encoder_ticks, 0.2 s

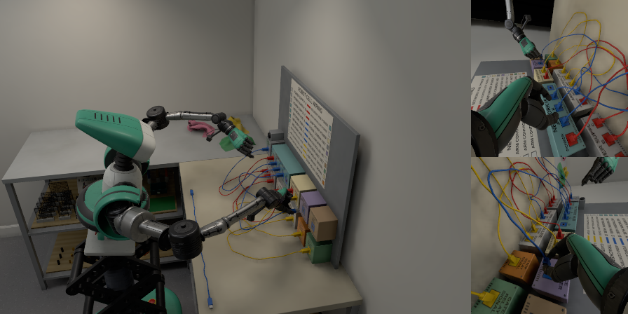R joints 113 51 -99 83 117 -38 -83, 693 -185 166, 71 -2 -71, 3 100 0, 2, tips 14 36 124, 16 61 125, 7 45 63, -10 43 56, -22 42 51. L joints 130 61 -107 99 119 -42 -77, 621 189 233, 72 -1 -70, 2 100 1, 18, tips 15 -24 124, 15 -70 125, 7 -44 74, -10 -40 66, -22 -39 59. Torso joints 192. Base. Camera 235 -1351 1091, 18 86 -48, 98 -20 -1
3334,2630,919,2989,3377,1616,1108,2,14,36,124,16,61,125,7,45,63,-10,43,56,-22,42,51,3526,2743,827,3169,3398,1574,1176,18,15,-24,124,15,-70,125,7,-44,74,-10,-40,66,-22,-39,59,192,0,0,2048

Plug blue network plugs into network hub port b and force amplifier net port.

3331,2628,922,2983,3379,1614,1103,0,16,42,122,17,54,123,6,45,64,-10,43,56,-22,42,51,3525,2743,828,3169,3399,1574,1175,18,15,-24,124,15,-70,125,7,-44,75,-10,-40,66,-21,-39,60,192,0,0,2048
